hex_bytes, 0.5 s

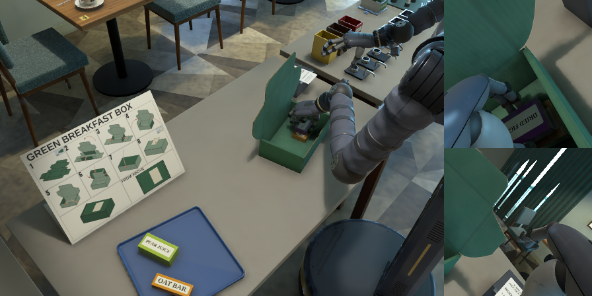R 411 843 1239, -47 88 8, -87 -48 14, 96, tips 16 -12 123, 24 105 124, 7 106 125, -10 40 66, -21 39 60. L 296 1025 1099, 0 100 0, 85 0 -52, 42, tips 15 -17 124, 24 -74 126, 6 -74 125, -10 -42 56, -22 -42 51. Base. Camera 1071, 0 72 69, 100 0 0

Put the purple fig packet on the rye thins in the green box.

8008008008008008000008008008008008008008008008008008008008008008008027FE85180080080072A7F18C180E80277E80C80177E80E80081780B800800800800800800
